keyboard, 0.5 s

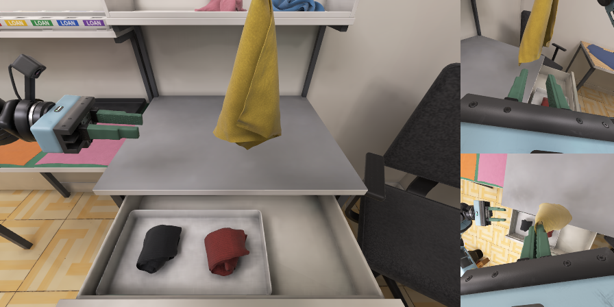R 49 -13 328, -35 91 22, 87 22 45, 2. L -178 195 294, 96 19 18, 19 0 -98, 34. Base. Head 0 42. Camera 524, 0 67 74, 100 0 0

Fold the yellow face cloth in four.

R> d5 f1 s9 k5 e18 x2
